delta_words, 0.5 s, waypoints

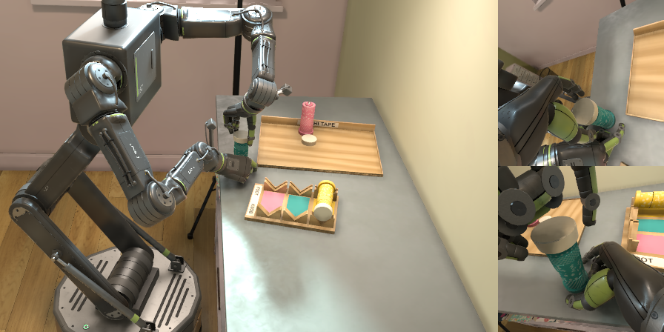R 32 1068 1570, 9 70 71, 99 0 -12, 45, tips 16 7 124, 15 89 125, 6 44 74, -10 40 64, -21 39 58. L 30 954 1577, 0 100 0, 58 0 -82, 68, tips 15 -5 125, 24 -88 126, 6 -89 125, -10 -40 64, -21 -39 57. Base. Camera 1081, 3 56 83, 100 -5 0

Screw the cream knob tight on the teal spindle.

R left 3 up 18 near 15 tipaway 0 close 1t499500500i500497500m500500501r500500502l500500502 L right 1 ccw 13 close 1t500500500i500499500r500500502l500500502 B500500500
